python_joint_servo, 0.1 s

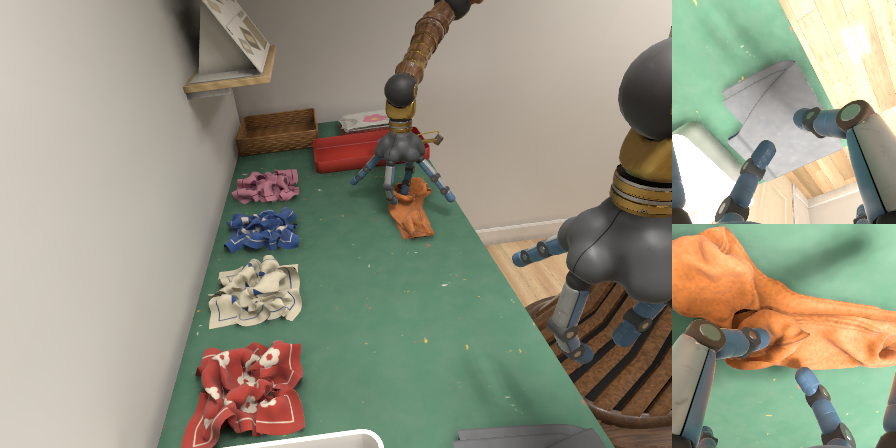R joints 52 66 -117 102 58 -66 6, 595 -194 44, 6 8 -99, 58 81 10, 47, tips 0 -34 179, 146 0 158, 0 32 179, -144 0 159. L joints 94 65 -92 113 66 -97 32, 502 555 238, 0 0 -100, -97 -24 0, 35, tips 0 27 179, 146 0 157, 0 -27 179, -146 0 158. Torso joints 478. Base. Camera 788 893 644, -1 -85 -52, -99 7 -10
right.servo_j([0.916, 1.149, -2.035, 1.783, 1.017, -1.148, 0.110])
right.gripper.move(0.047)
right.move_thumb(0.000, -0.034, 0.179)
right.move_index(0.146, 0.000, 0.158)
right.move_middle(0.000, 0.032, 0.179)
right.move_ring(-0.144, 0.000, 0.159)
left.servo_j([1.635, 1.138, -1.614, 1.974, 1.153, -1.696, 0.567])
left.gripper.move(0.035)
left.move_thumb(0.000, 0.027, 0.179)
left.move_index(0.146, 0.000, 0.157)
left.move_middle(0.000, -0.027, 0.179)
left.move_ring(-0.146, 0.000, 0.158)
torso.move(0.478)
base.move(0.000, 0.000, 0.000)

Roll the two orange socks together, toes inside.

right.servo_j([0.919, 1.160, -2.023, 1.799, 1.027, -1.162, 0.113])
right.move_thumb(0.000, -0.033, 0.179)
right.move_middle(0.000, 0.033, 0.179)
right.move_ring(-0.146, 0.000, 0.158)
left.move_index(0.146, 0.000, 0.158)
